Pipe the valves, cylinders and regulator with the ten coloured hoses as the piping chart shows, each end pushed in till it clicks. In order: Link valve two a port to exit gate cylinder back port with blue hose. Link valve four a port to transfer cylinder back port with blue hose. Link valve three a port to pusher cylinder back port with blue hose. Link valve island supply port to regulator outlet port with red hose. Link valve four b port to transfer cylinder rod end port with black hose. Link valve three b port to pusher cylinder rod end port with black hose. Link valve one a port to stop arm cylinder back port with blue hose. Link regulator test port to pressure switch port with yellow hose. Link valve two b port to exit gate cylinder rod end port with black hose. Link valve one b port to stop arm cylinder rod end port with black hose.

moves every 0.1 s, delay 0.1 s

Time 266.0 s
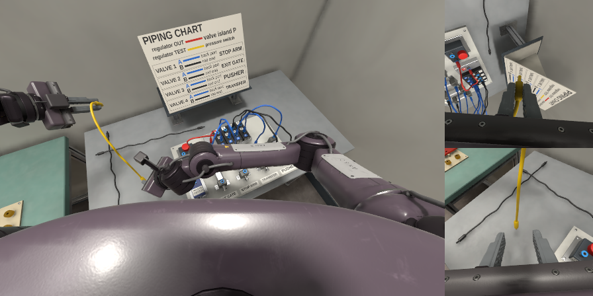C562 R437633294432569525535500594042e560594298 L403595339544562565467444576011e373549217 E500562

hold
hold
hold
hold
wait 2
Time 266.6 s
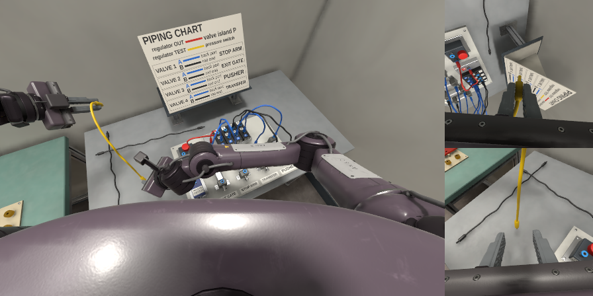C562 R437633294432569525535500594042e560594298 L403595339544562565467444576011e373549217 E500562

hold
R498508500499500499500
R493519501497500498500
R488530502496499497500
R485537503495499496500
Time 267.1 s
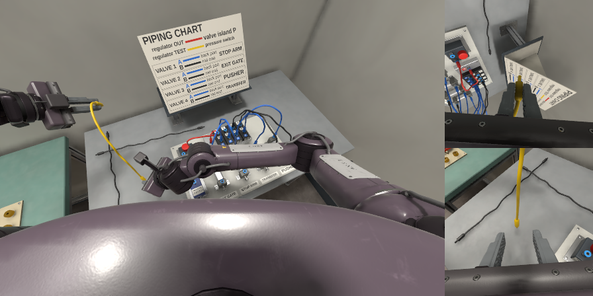C562 R436636294433571524535501594042e558595297 L403595339544562565467444576011e373549218 E500562

R484539503494500496500
R485537502495500496500
R489528501496500497500
R494518500497500498500
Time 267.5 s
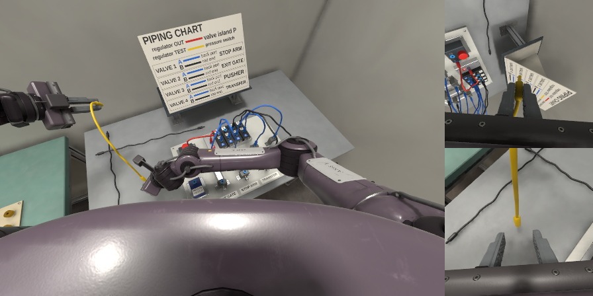C562 R428654296438577517534507594042e549597295 L403595339544562565467444576011e373549217 E500562

R498509500
hold
hold
hold
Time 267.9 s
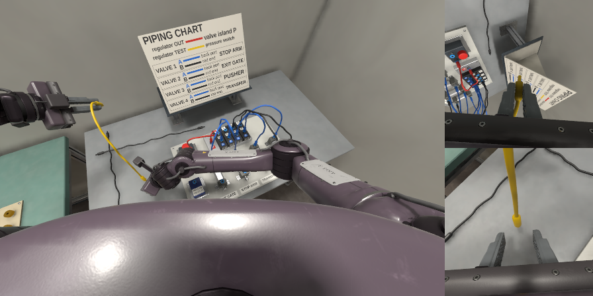C562 R426659296440578515534509594042e546598294 L403595339544562565467444576011e373549217 E500562

hold
R492498502500500500495
R485498505500500500490
R483498506e481499495
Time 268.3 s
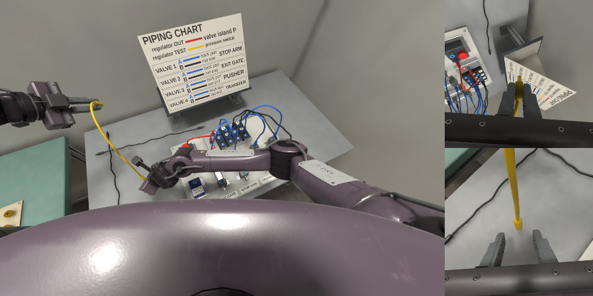C562 R423659297439578515534509594042e544598294 L403595339544562565467444576011e373549217 E500562

R485498505
R492498502
hold
R502499499
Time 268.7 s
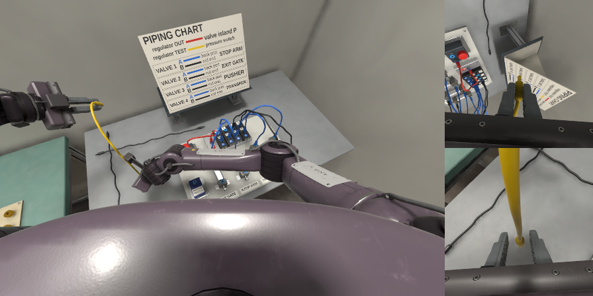C562 R418659299440579515534509594032e538597292 L403595339544562565467444576011e373549217 E500562

R501499499500500501468
hold
hold
hold
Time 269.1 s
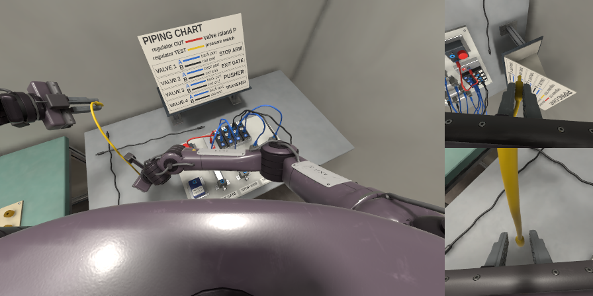C562 R418659299439578515534509594030e538597292 L403595339544562565467444576011e373549217 E500562

hold
hold
hold
hold
R511496499501502500500 L510507497497503500500
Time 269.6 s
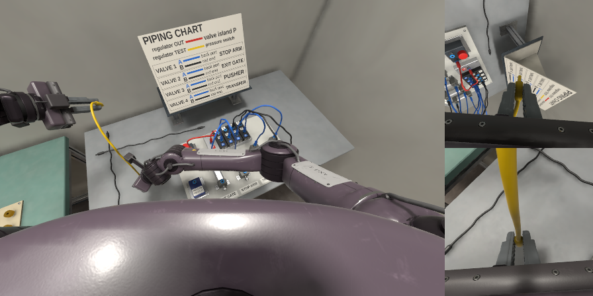C562 R418659299439578515534509594011e538597292 L403595339544562565467444576011e373549217 E500562

R522493499502503500500 L520517496493507500500
R530491500503504501500 L531526496490511500500
R535490500503505501500 L537532495489514501500
R538488500503506501500 L538534494488515501500
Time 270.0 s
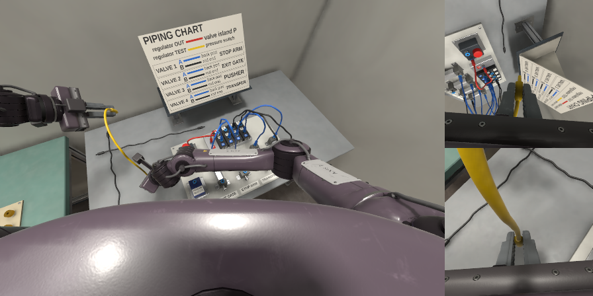C562 R428656300439577520539506592011e546598294 L413604338551568552477453585011e372548225 E500562

R540488499503506501500 L538534492488514500500
R540488498503506501500 L537534492488514500500
R541488498503506501500 L537533492488515501500
R541488499503506501500e538495497 L538533492488515501500
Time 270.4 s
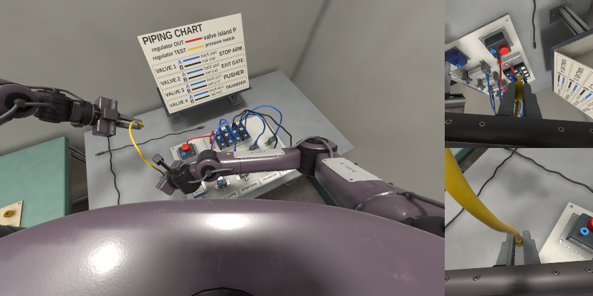C562 R445651299440575529547503588011e563597295 L428619335560576526498469595011e370548242 E500562

R541489500503506502500e538493496 L538533493488514501500
R539495500503506502500 L537533493488514501500e517507555
R536503499503506501500 L536534492488515500500
R527511499502504500500 L534536494489514500500
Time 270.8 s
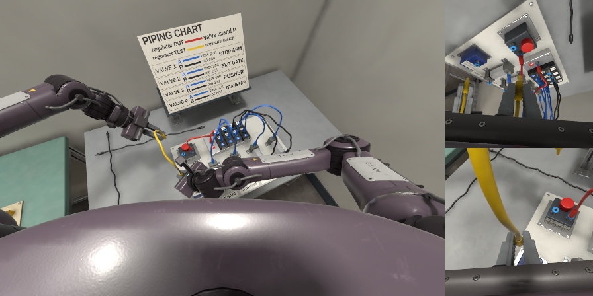C562 R462648300442572537555501584011e579593294 L444635333562578497520488597011e375552265 E500562

R517517499502502500500 L529540494490512501500
R509520499501502501500 L518538496494507501500
R504520499 L507533497
R500518498 L501527497500500500500
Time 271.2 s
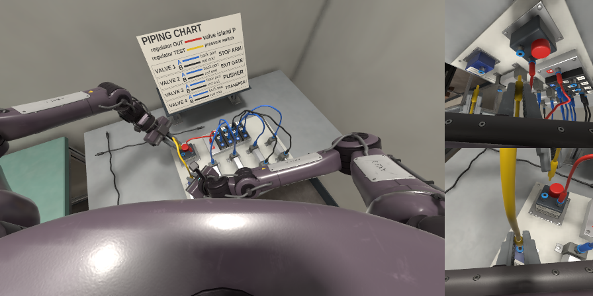C562 R468655299443571541558500581011e584590294 L454651331560577478534500594011e386558283 E500562

R500515498 L500520498
R501509499 L500510499
hold
hold
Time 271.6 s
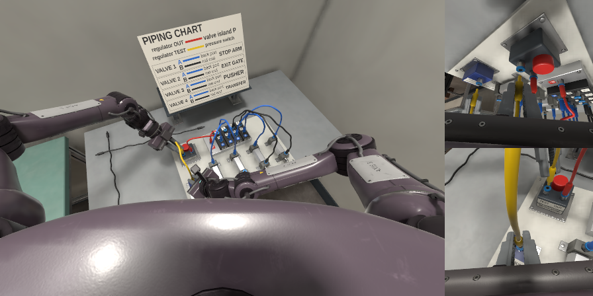C562 R468661300443571541558500581011e583592294 L454659331560577478534500594011e389562286 E500562

L501499499
R501500499 L500500499
R500504499 L500504499
R500507498 L501507500
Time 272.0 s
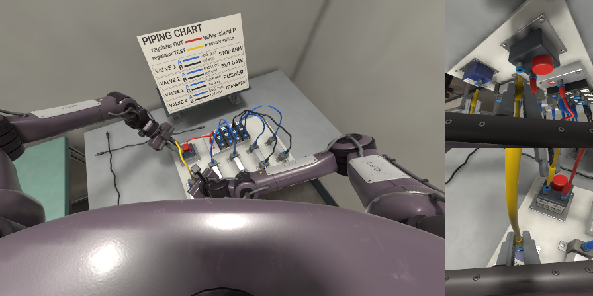C562 R468661300443571541558500581011e583592294 L454659331560577478534500594011e389562286 E500562

R501507498 L501508500
R501507499 L501506499
R501506499 L501505499
R501505498 L501505499
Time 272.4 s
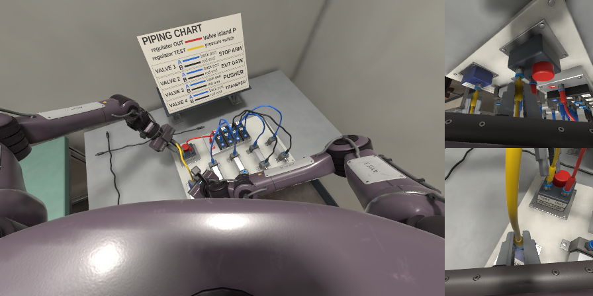C562 R468664300443571541558500581011e582592294 L454662331560577478534500594011e390564287 E500562

L501505499501500500500
R501503499
hold
hold
L501504500
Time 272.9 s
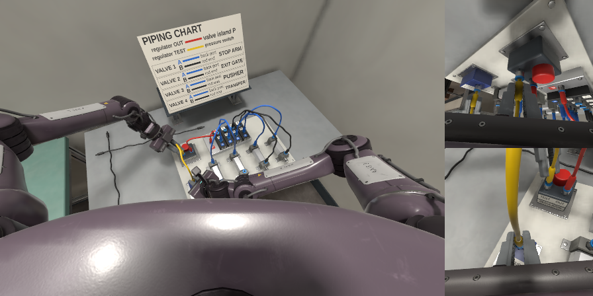C562 R468665300443571541558500581011e581593294 L454663331561577478534499594011e390565288 E500562

L501507500
L501509500
R501503499 L501510499
R501505499 L501511499
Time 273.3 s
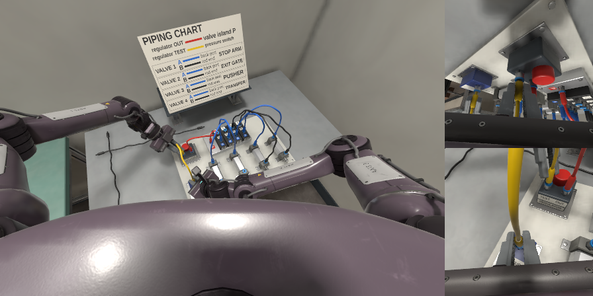C562 R468665300443571542558499581011e581593295 L454665332561576478534500594011e391565289 E500562

R501508499 L501509499
R501508499
R501510499
R501512499 L501505499
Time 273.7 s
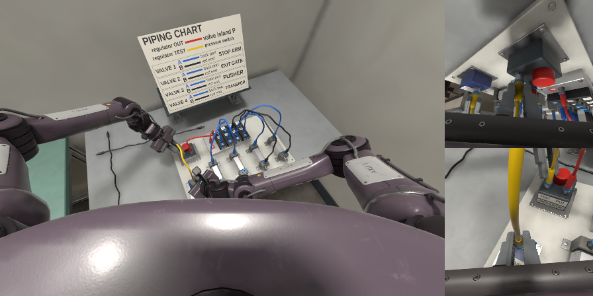C562 R468666301442570542558500581011e581593295 L454665333561576478534499594011e391566290 E500562

R501513499 L501502499
R501513499499499498500 L501501499
R501512499
R501508499
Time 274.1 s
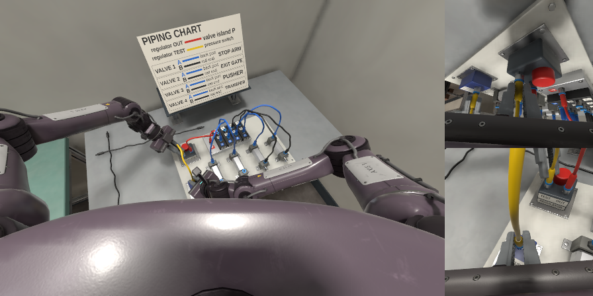C562 R467666300442570542558500582011e580593294 L453665332560577478534500594011e391566289 E500562

R501504499
R501503499
hold
hold
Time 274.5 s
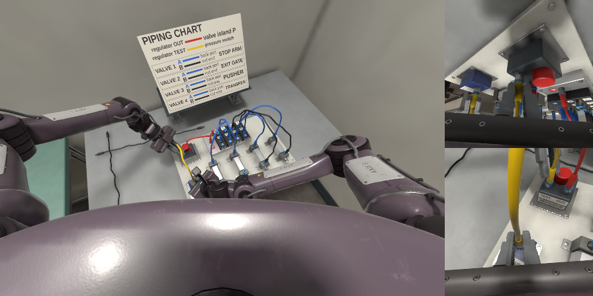C562 R468666300443571541558499582011e581593294 L454665331561577478534500594011e391566288 E500562

R501500499 L501499499
R501498499 L501498499
R501497499
hold
R501500499
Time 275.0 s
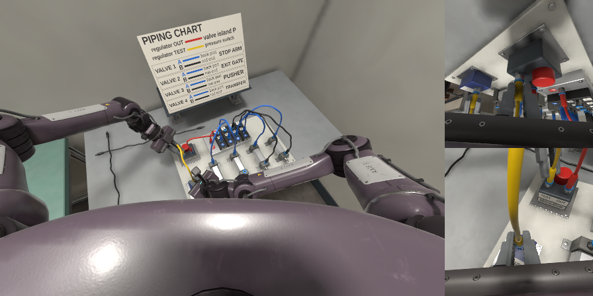C562 R468666299443572540558499582011e582593293 L454665331560577478534500594011e391565287 E500562

L501499499
R501501499
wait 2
R501497499 L501500500
R501493499 L501501500
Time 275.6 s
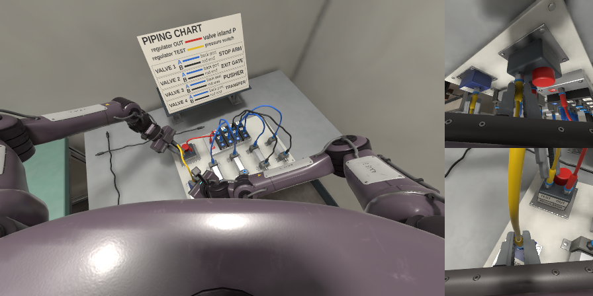C562 R468666300443571541558499582011e581593294 L454665331560577479534499594011e391566287 E500562

R501490499
R501490499
R500490500
R500491499
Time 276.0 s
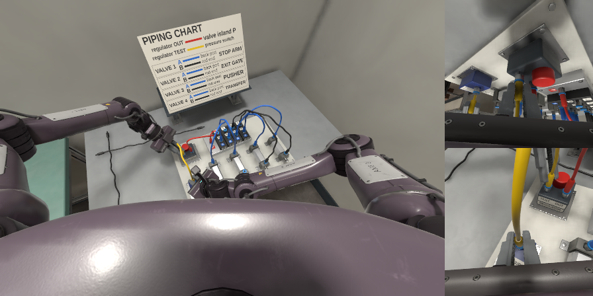C562 R468662300443571541558499582011e582592294 L454665331560577478534500594011e391566288 E500562

R501495499
R501498500
hold
hold
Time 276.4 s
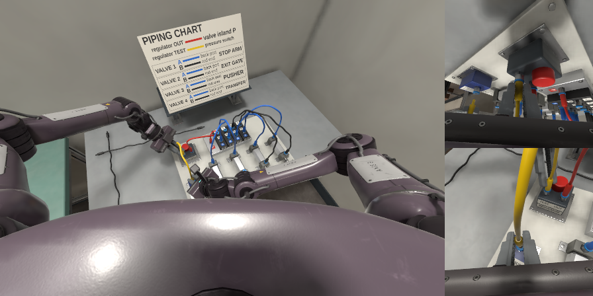C562 R468660300443571541558499582011e583591294 L454665331561577478534500594011e391566288 E500562

R501505499499500499500
R501510500498500499500
R501510500
R501508499
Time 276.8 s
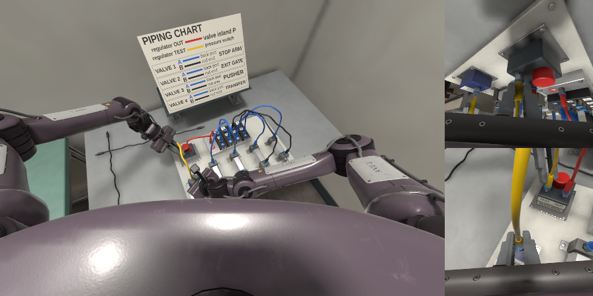C562 R468663300444572540558500582011e583592294 L454665331561577478534500594011e391566288 E500562

R501507498
R501506499
hold
R501503499
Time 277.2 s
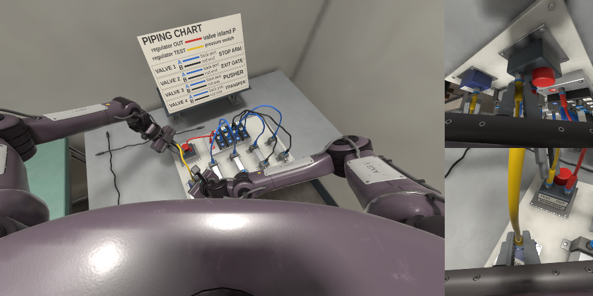C562 R468665300443572540558500582011e582593294 L454665332560577478534500594011e391566288 E500562

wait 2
R501504499
R501505499
hold
R501503499
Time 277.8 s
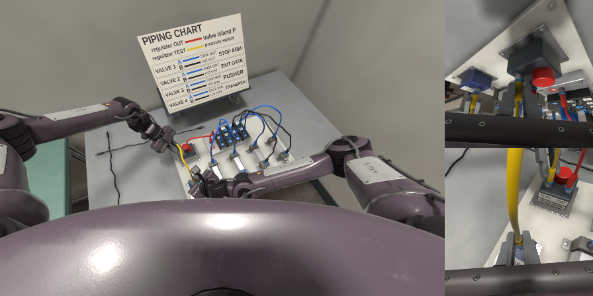C562 R468666300443572540558500582011e581593294 L454665332560577478534500594011e391566288 E500562

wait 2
R501504499
R501505499
R501505499
R501505499499500499500
hold
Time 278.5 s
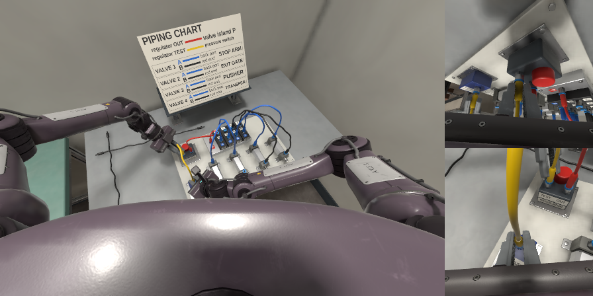C562 R468666300443572540558500582011e581593294 L454665332560577478534500594011e391566288 E500562

hold
R501506499
hold
R501508499
R501511499
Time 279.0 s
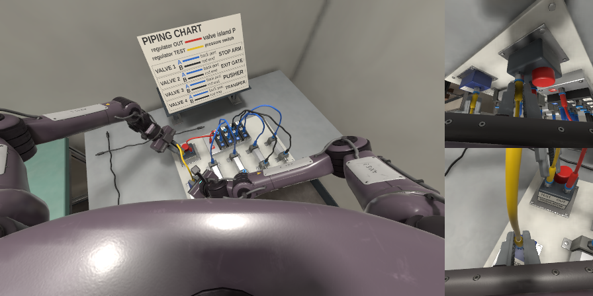C562 R468666300443572540558501581011e581593294 L454665332560577478534500594011e391566288 E500562

R501514499
R501514499
R501514499
R501513499
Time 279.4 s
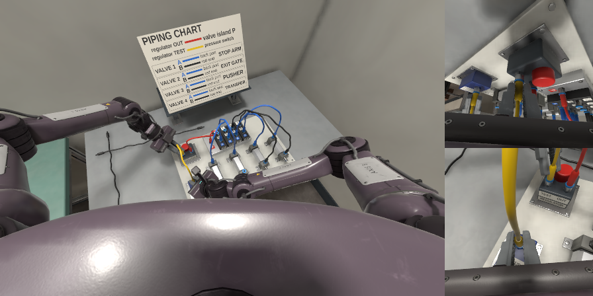C562 R467667301443572540558501581011e580594294 L454665332560577478534500594011e391566289 E500562

R501508499
R501503499
R501501499
hold
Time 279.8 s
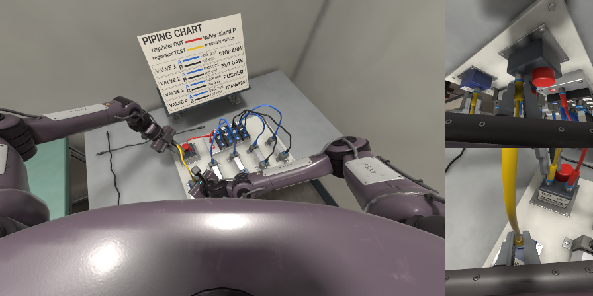C562 R468667300444573540558500582011e581593294 L454665332561576478534500594011e391566288 E500562

hold
R501500499
R501498499
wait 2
R501499499
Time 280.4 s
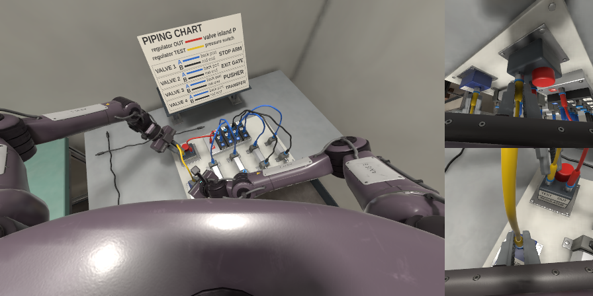C562 R468667300444573539558500582011e581593293 L454665331560577478534500594011e391566288 E500562

hold
hold
R501499499500500500513 L501501499501500501513
hold
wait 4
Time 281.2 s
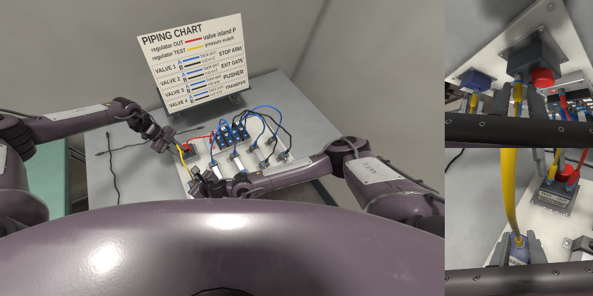C562 R468667300444573539558501582024e581593293 L454665331560577478534500594024e391566287 E500562

R504497496 L497494500
R509490493 L490485503e497489501
R514483490 L480476506
R516478487501499500500 L471469508500499502500
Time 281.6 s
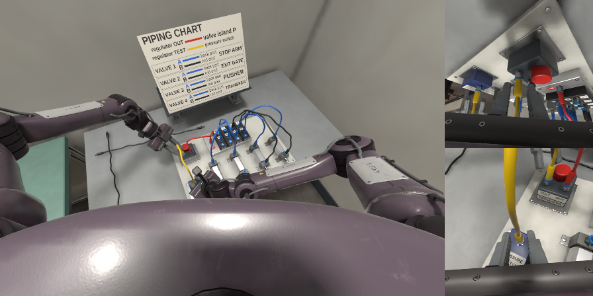C562 R470664298444573539558500582024e583592293 L451661332560577479534499594024e390563287 E500562

R516474485501497500500 L464472508501499506503
R514470484500496501500 L459484507502498512500
R511468484500494501500 L458496505503497516505
R505466485500491500500 L460504503503497518500
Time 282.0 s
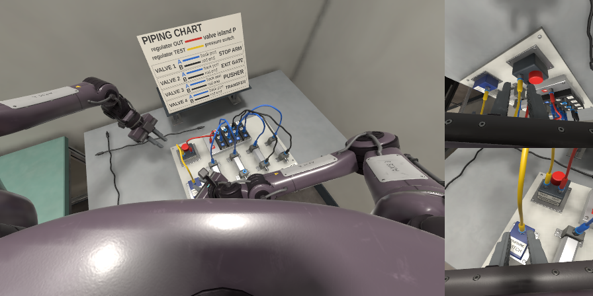C562 R477652292442573537554500584024e591587293 L434652336550585482531501595024e385555284 E500562

R499467485500488500503 L463508501503497518506
R495469486500487500500 L464510501503497518500
R493470487500486500500 L464509501503496518500e500494503
R493471488500486501500 L464508501503496518500
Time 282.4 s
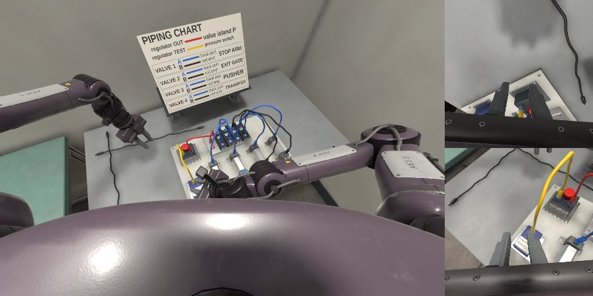C562 R475637286436572526538500593024e596581294 L417655337527596488526505596030e383552282 E500562

R493471488500486501500 L464508501503497518503
R493471487500486500500 L464508500503497518500
R492471488500487500500 L464508501503497519500
R490471490500487500500 L463507501503497518500
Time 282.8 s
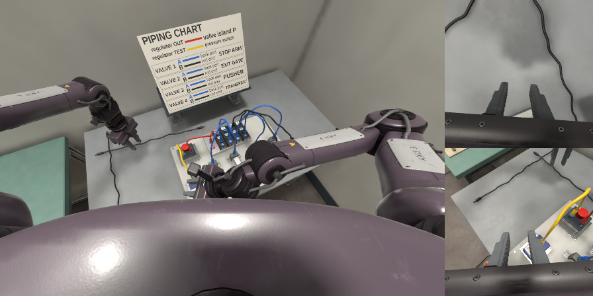C562 R472625281431572512518500598027e593575299 L401659338501600493519507598033e383551281 E500562

R487472493500487500504 L463507501504497518500
R482474497500488501500 L464507500504496518500
R477478501500490501507 L465506500503497518504
R473483506500492501500 L464505500503497518500
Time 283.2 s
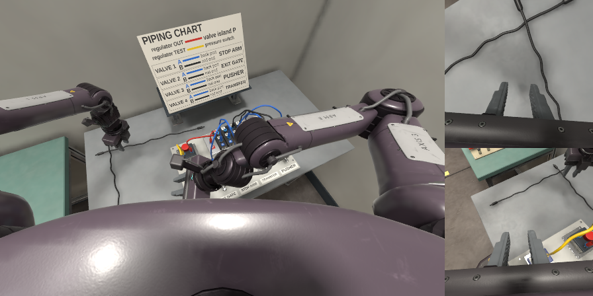C562 R465613279430571499499500600027e585567306 L384663338474597497512507599033e384552283 E500562

R471490512500496501510 L464505501503497518505
R470500519500501501500 L464505500503496518500
R471508522501505501503 L465505501504497518507
R472511523501507501500 L465504500504497518500
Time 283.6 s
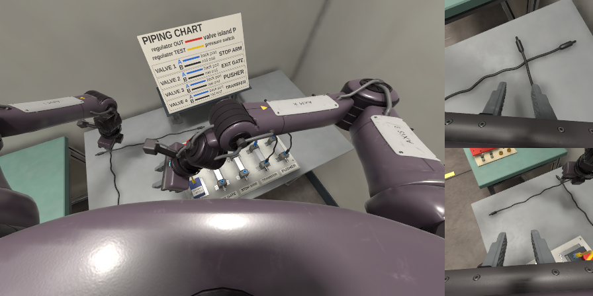C562 R452611286429571497496500600040e574564310 L368666339450586498505505600040e388555286 E500562

R474511522500507502500 L465504499503497518500e512520508
R477510520500506501500 L466503500503497518500
R481509517501505501504 L471503499503497516500
R486507513501504501500 L479502500502498511500
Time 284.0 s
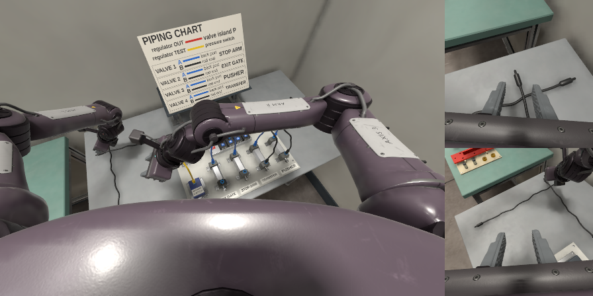C562 R440616295429570504505500600044e564568311 L353668339429570499500501600040e392563289 E500562

R491504508500503501500 L488500498501499507500
R497501502 L496498498
hold
hold
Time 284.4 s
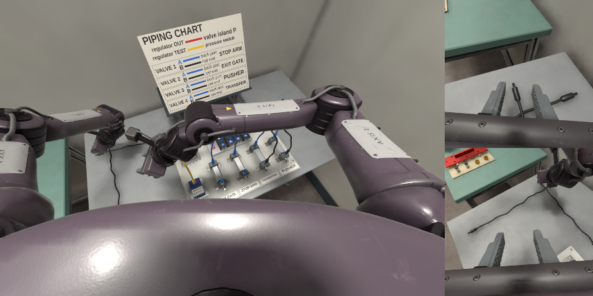C562 R437618298428569506509500600044e561569310 L348669339423564499498500600040e396567291 E500562

hold
L497511500500502500496
L493522500500504499492e505518498
L492525498500505499500
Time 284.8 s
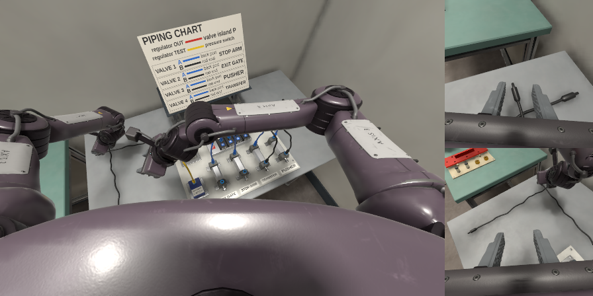C562 R437618299428569506509500600044e561569310 L347671340423564500499500600040e396568291 E500562

L493523498500504499500
L497519498
L500514499
L502509499501501500500
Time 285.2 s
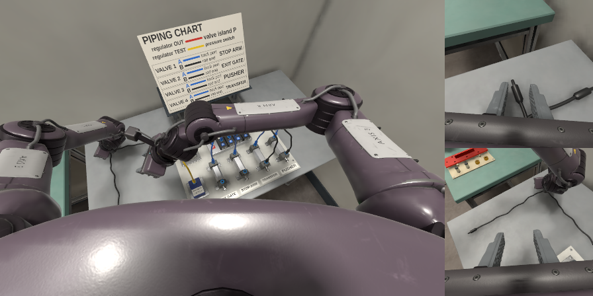C562 R437618299428569506509500600044e561569310 L344682339424565503505500600032e399575290 E500562

L502505499
hold
L501501498500500500468
hold
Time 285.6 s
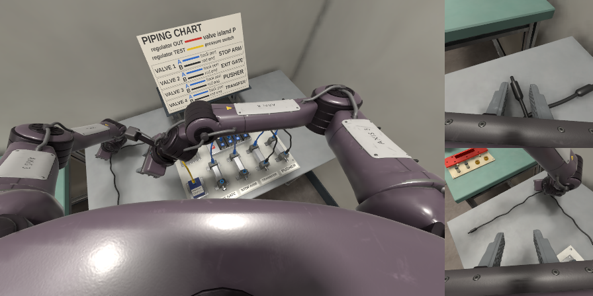C562 R436618299428569506509500600044e560569311 L343684340424564504505499600032e400578291 E500562

hold
L501501498500500499500
hold
hold
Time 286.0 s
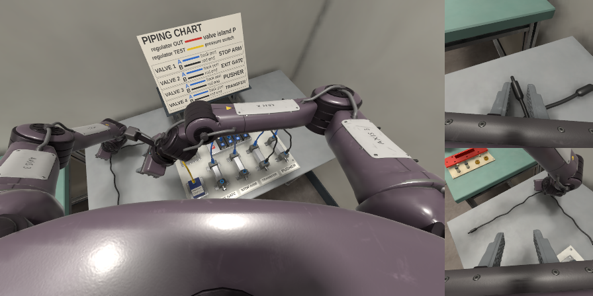C562 R436618299428569506509500600044e560569311 L344684340424564504505500600018e400578291 E500562

hold
hold
hold
hold
L502492499502500495500
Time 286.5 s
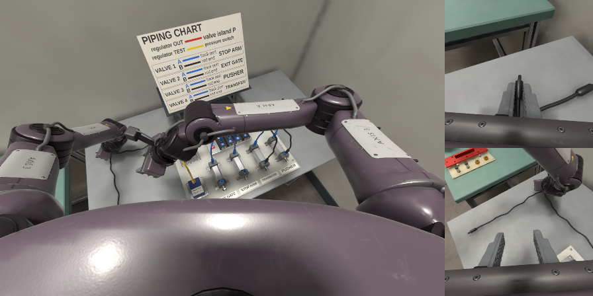C562 R436618299428569506509500600044e560569311 L343684340424565504505500600011e400578291 E500562

L506483499503499491500
L509473498505499487500
L513468498506499483500
L514467498507498482500
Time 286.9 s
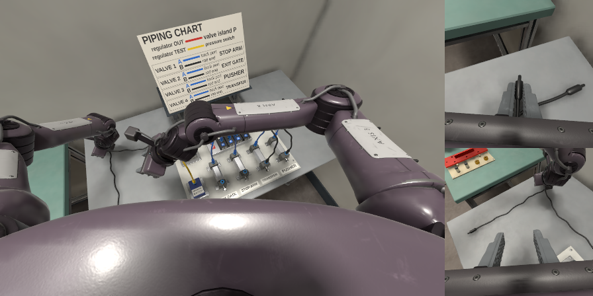C562 R437618298428569506509500600044e561569310 L347676339434575507504493600011e391568286 E500562

L515470498506498482500
L516473498506499482500
L515474499507499481500
L515474499507499481500
